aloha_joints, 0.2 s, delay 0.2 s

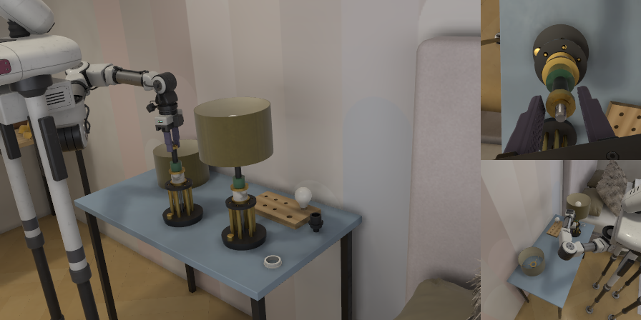R joints -57 108 80 133 -110 -85 -8, 570 -76 282, 0 0 -100, 93 36 0, 37. Torso joints 670. Base. Camera -366 -1367 802, 65 67 -35, 69 -72 -8
[-0.994, 1.884, 1.401, 2.323, -1.913, -1.478, -0.138, 0.34, 0.670, 0.000, 0.000, 0.000]

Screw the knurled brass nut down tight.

[-0.989, 1.867, 1.396, 2.320, -1.905, -1.495, -0.929, 0.34, 0.670, 0.000, 0.000, 0.000]
